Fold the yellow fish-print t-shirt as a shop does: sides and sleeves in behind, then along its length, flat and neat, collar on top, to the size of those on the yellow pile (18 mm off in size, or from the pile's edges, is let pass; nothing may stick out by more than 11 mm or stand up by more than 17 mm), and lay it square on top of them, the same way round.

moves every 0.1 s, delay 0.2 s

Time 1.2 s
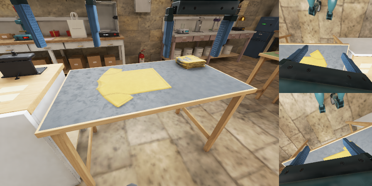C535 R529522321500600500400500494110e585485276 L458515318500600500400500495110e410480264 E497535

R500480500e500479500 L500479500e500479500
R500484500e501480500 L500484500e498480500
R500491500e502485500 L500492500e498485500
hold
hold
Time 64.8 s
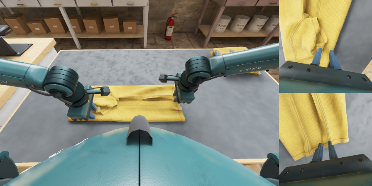C552 R539608326500598522500478598018e604524295 L450605306500599512500512401025e382522287 E500552

R500500496491500500500e495497503 L500499491495500500500
R500498496493500500500 L500497491495500500500
R500496496494500500500 L500495492495500500500
R500491496495500500500 L500491494496500500500e501493498
R500486497495500500500 L500488496
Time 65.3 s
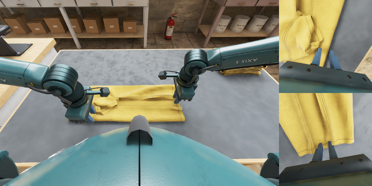C552 R539608324500600507500493600018e603523296 L450604302500600504500504400025e381522287 E500552

R500482496 L500483499499500500500
R500481495 L500481502
R500482494 L500481504
R500485494 L500483504
R500492496 L500489503
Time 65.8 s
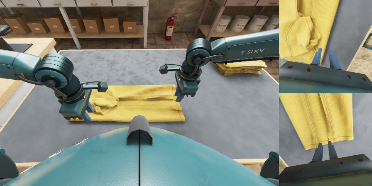C552 R539600322500600500500500600018e603520295 L450597300500600500501500400025e381518285 E500552

R500497499
hold
hold
hold
L500500503
L500500507
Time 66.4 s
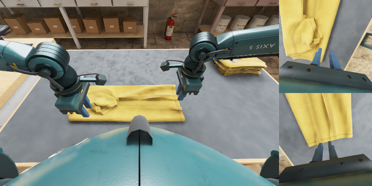C552 R539596320500600500500500600018e604518293 L450592301500600500501500400025e380517283 E500552

L500501511
L499501514
L499502515
L499502516e504498504
L499502515
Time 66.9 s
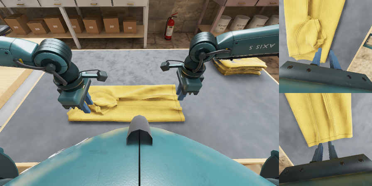C552 R539596320500600500500500600018e604518293 L450593306500600500501500400025e381517285 E500552

L499502514
L499505513
L499508513
L499511510
L500513507
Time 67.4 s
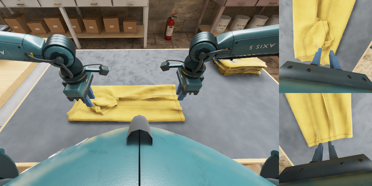C552 R539596320500600500500500600018e604518293 L449595314500600500501500400025e383517287 E500552

L500514504
L500514501
L500511500
L500507500
L500503500
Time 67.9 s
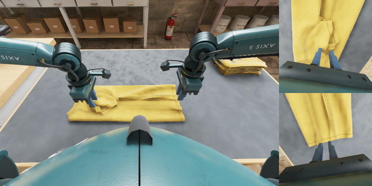C552 R539596320500600500500500600018e604518293 L449601317500600500500500400025e384520290 E500552

L500501500
hold
L500500500500500500494
hold
hold
hold
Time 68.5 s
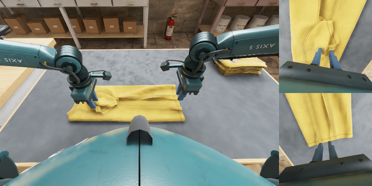C552 R539596320500600500500500600018e604518293 L449603317500600500501500400024e384521290 E500552

L500500500500500500493
hold
hold
hold
L500500500500500500494
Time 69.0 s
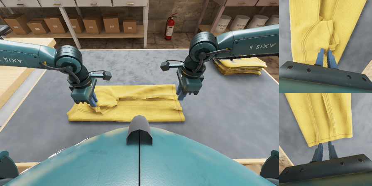C552 R539596320500600500500500600018e604518293 L449603317500600500501500400012e384521290 E500552

L500500500500500500494
L500500500500500500504
hold
L500500500500500500495
hold
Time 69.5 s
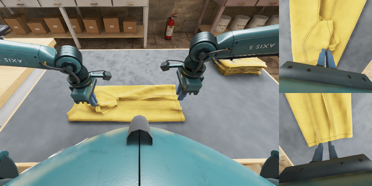C552 R539596320500600500500500600018e604518293 L449603317500600500501500400006e384521290 E500552

hold
hold
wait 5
L499499501498500500500
L499498501496500500500
L499496502494500500500
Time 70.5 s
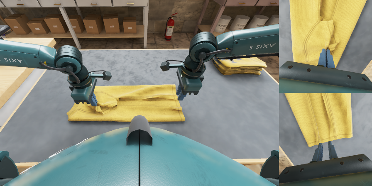C552 R539596320500600500500500600018e604518293 L449603317500600500501500400002e384521290 E500552

L499495502492500500500
L499493503490500500500
L499493504490501500500e507497506
L499493504490501500500e508497507
L499493503490500500500
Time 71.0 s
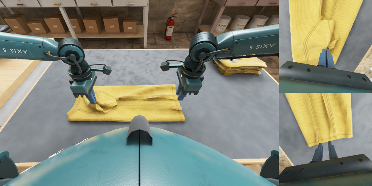C552 R539596320500600500500500600018e604518293 L449600318500599486501486401002e386521292 E500552

L499494503490500500500
L498494503491500500500
L499495502493500500500
L500497501495500500500
L500498501497500500500
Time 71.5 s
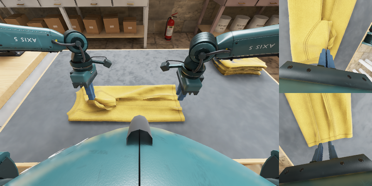C552 R539597320500600500500500600018e604518293 L448596320500595469500469405002e390521295 E500552

hold
hold
hold
L499503498
L499506497
L500509495501500500500
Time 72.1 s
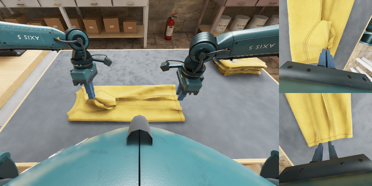C552 R539596320500600500500500600018e604518293 L448596320500594466500466406002e391521296 E500552

L501510494502500500500
L501512492503500500500
L501512492504500500500
L501512492507500500500
L501511493509500500500
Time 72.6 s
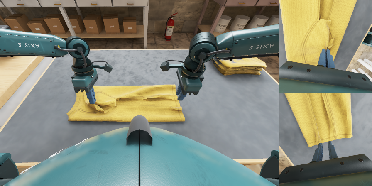C552 R539596320500600500500500600018e604518293 L448601317500595469500469405002e390523295 E500552

L501509494509500500500
L501506496509500500510e496496495
L501504498510500500507
L501503499510500500507
L501503498508500500500
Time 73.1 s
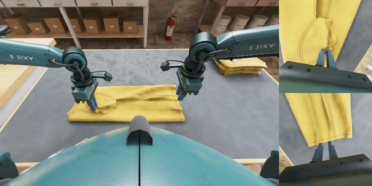C552 R539596320500600500500500600018e604518293 L449606314500599485500485401011e387523293 E500552

L501502498507500500513
L502501499506500500500
L502500498505500500500
L502501498
L501501497
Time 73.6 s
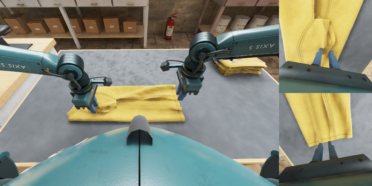C552 R539596320500600500500500600018e604518293 L449607313500600498500498400022e385522291 E500552

L501501495
L501500492
L501500490
L500500488
L500500488
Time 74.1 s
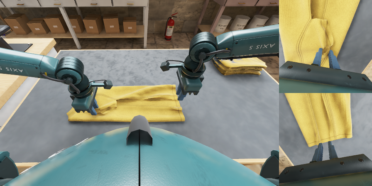C552 R539596320500600500500500600018e604518293 L450607310500600500500500400022e385522291 E500552

L500499488
L500498489e495506496
L500498489e495508496
L500497490
L500494491
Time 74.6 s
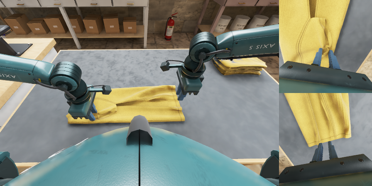C552 R539596320500600500500500600018e604518293 L450607304500600500500500400022e383523289 E500552

L500489494
L500485495
L499480498
L498476501
L497476504
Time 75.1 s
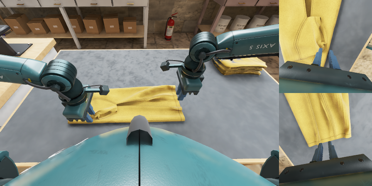C552 R539596320500600500500500600018e604518293 L450601300500600500500500400022e381523286 E500552

L496480505
L497488504500500500500
hold
hold
hold
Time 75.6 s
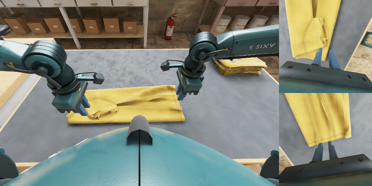C552 R539596320500600500500500600018e604518293 L448592302500600500500500400022e378519282 E500552

hold
R500500503500500500505 L501502500500500500510
R499501507 L501505501
R498503511 L502508502
R498505514 L502510502
R499506514 L503510502
R499507512 L502511501e503501505
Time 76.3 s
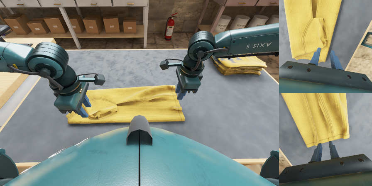C552 R539597323500600500500500600023e603519294 L449594302500600500500500400032e379520283 E500552

R499508510 L501511501e502501504
R499509508 L501511501e502503504
R500511506 L501511501e502504504
R500513506 L501511500
R499514504 L501511501
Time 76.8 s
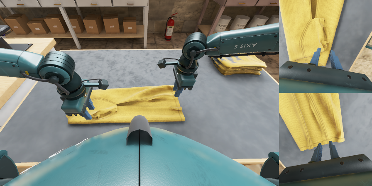C552 R538601329500600500500500600023e601521297 L450599303500600500500500400032e381521286 E500552

R499515501e496504504 L501511501
R500513500 L500509500
R501509500 L500506500
R500505500
hold
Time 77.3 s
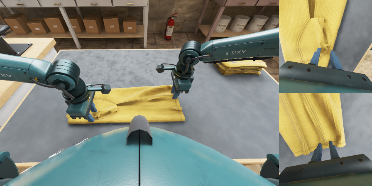C552 R538608330500600500500500600023e599524299 L450605303500600500500500400032e382524288 E500552

hold
R500499500500500500495 L500500500500500500495
hold
R500500500 L500500501
hold
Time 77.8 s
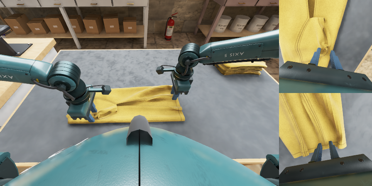C552 R538609330500600500500500600023e599524300 L450606304500600500500500400029e382524288 E500552

hold
R500500500500500500496 L500500500500500500495
hold
hold
hold
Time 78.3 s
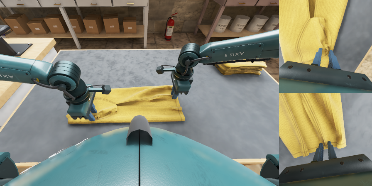C552 R538609330500600500500500600014e599524300 L450606304500600500500500400022e382524288 E500552

R500500500500500500496 L500500500500500500494
L500500501
hold
hold
R500500500500500500497 L500500500500500500493
hold
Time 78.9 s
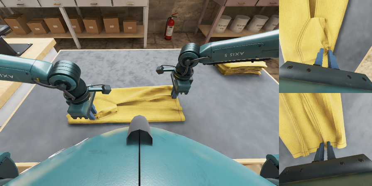C552 R538609330500600500500500600010e599524300 L450605304500600500500500400016e382524288 E500552

R500500500500500500504 L500500501500500500503
hold
hold
R500500500500500500497 L500500500500500500495
L500500500500500500495
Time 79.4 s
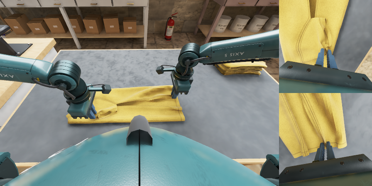C552 R538609330500600500500500600009e599524300 L450605304500600500500500400011e382524288 E500552

hold
R500500500500500500504 L500500500500500500505
R500500500500500500495 L500500500500500500495
hold
L500500501
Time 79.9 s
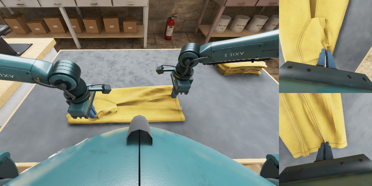C552 R538609330500600500500500600003e599524300 L450605304500600500500500400005e382524288 E500552

hold
hold
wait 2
R500499501 L500498500
R500497501 L500496501
R500494502 L500494503
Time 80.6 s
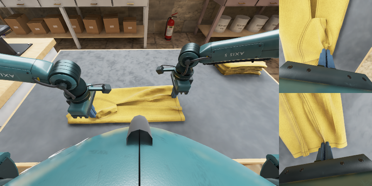C552 R538609330500600500500500600002e599524300 L450605305500600500500500400002e382524288 E500552

R500492502 L500492504
R500492503 L500491506
R500492503 L500491507
R500494502
L500498501
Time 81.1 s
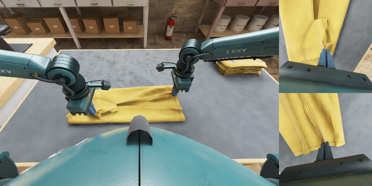C552 R538606331500600500500500600002e599523299 L450602306500600500500500400002e382523288 E500552

hold
hold
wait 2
R500500501 L500499502
R500498501 L500497504
R500497502 L500494506
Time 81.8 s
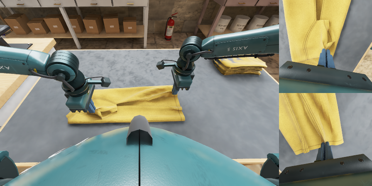C552 R538604332500600500500500600002e599523299 L450601307500600500500500400002e382522288 E500552

R500496502 L500492507
R500495503 L500490510
R500494504 L500488512
R500493505 L499486514
R500493506 L499486514
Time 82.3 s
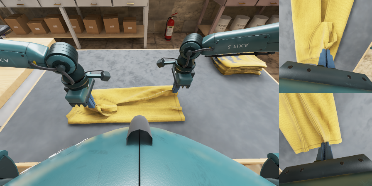C552 R538602333500600500500500600002e599522299 L450597311500600500500500400002e382521288 E500552

R500492506 L500486515
R500492506 L500486516e505491502
R500492507 L500485517
R500492507 L499485517
R499491507 L499485518
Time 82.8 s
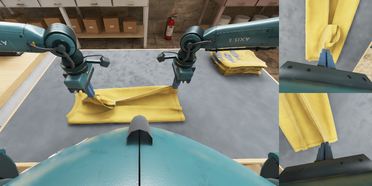C552 R538598336500600500500500600002e598521299 L450589319500600500500500400002e384517288 E500552

R499490507 L499485519
R500490508 L500484519
R501490508 L500484519
R500490509 L500485519
R499491509 L499487520
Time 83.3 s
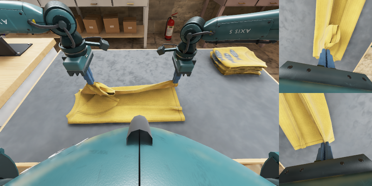C552 R538593340500600500500500600002e597519299 L450581329500600500500500400002e386515290 E500552

R500494510 L499491520
R500497511 L499495520
R500500511e494497503 L499499520
R500503512e494500504 L500503520
R500506513e494504505 L500506520
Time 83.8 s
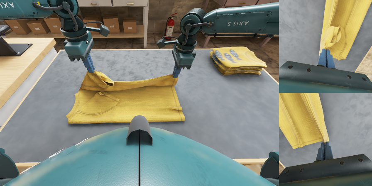C552 R538590345500600500500500600002e595519301 L450575339500600500500500400002e390513293 E500552

R500508513e493506506 L499508520
R500510513 L499510519
R500511513 L499511518
R500511511 L500511515
R500509510 L500510513
